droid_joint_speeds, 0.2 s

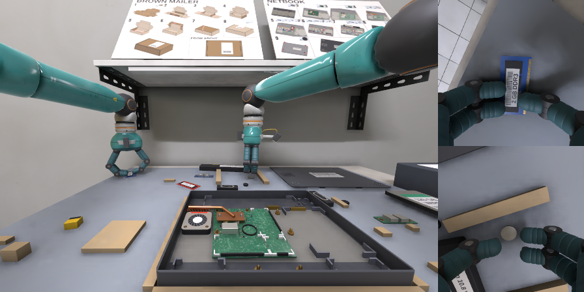R joints 112 37 -84 55 98 -83 -124, 646 -105 829, 0 1 -100, -97 26 0, 18, tips 0 -18 129, 12 17 130, -12 16 130. L joints 104 50 -78 44 -85 83 -46, 675 306 810, 0 0 -100, 47 -88 0, 11, tips 0 15 129, 12 -13 130, -12 -13 130. Torso joints 392. Base. Head 0 8. Camera 189 0 978, 99 0 -14, 0 -100 0

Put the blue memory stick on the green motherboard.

[0.00, 0.01, 0.00, 0.02, 0.00, 0.00, 0.01, 0.86, 0.000, 0.000, 0.000, 0.000, 0.000, 0.000, 0.000, 0.000, 0.000, 0.07, 0.07, 0.01, 0.22, 0.00, 0.07, 0.17, 1.00, 0.000, 0.000, 0.000, 0.000, 0.000, 0.000, 0.000, 0.000, 0.000, 0.000, 0.000, 0.000, 0.00, 0.00, 0.00]
